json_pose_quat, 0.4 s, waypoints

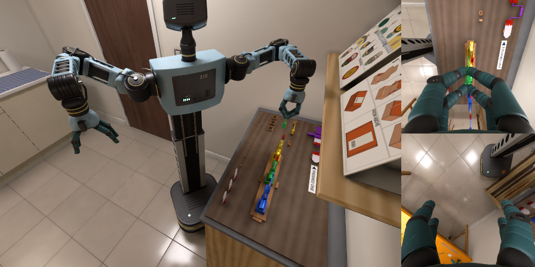R 223 -430 1269, 0 0 -100, 0 100 0, 112, tips 19 -66 131, 19 66 131, -19 66 131, -19 -66 131. L 303 389 1205, 0 0 -100, 77 64 0, 0, tips 19 4 130, 19 -8 131, -19 -6 130, -19 3 130. Base. Camera 819 -240 1725, -71 26 -66, 37 93 -3
{"right": {"position": [0.223, -0.430, 1.269], "rotation": [0.000, 0.000, -1.000, 0.000], "gripper": 0.112, "thumb": [0.019, -0.066, 0.131], "index": [0.019, 0.066, 0.131], "middle": [-0.019, 0.066, 0.131], "ring": [-0.019, -0.066, 0.131]}, "left": {"position": [0.303, 0.389, 1.205], "rotation": [0.002, 0.423, 0.906, 0.001], "gripper": 0.000, "thumb": [0.019, 0.004, 0.130], "index": [0.019, -0.008, 0.131], "middle": [-0.019, -0.006, 0.130], "ring": [-0.019, 0.003, 0.130]}, "base": [0.000, 0.000, 0.000]}

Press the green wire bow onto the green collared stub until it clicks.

{"right": {"position": [0.225, -0.430, 1.269], "rotation": [0.001, 0.000, -1.000, -0.001]}, "left": {"position": [0.417, 0.281, 1.286], "rotation": [0.009, 0.423, 0.906, -0.006], "thumb": [0.019, -0.023, 0.111], "index": [0.019, 0.033, 0.097], "middle": [-0.019, 0.031, 0.099], "ring": [-0.019, -0.034, 0.097]}}
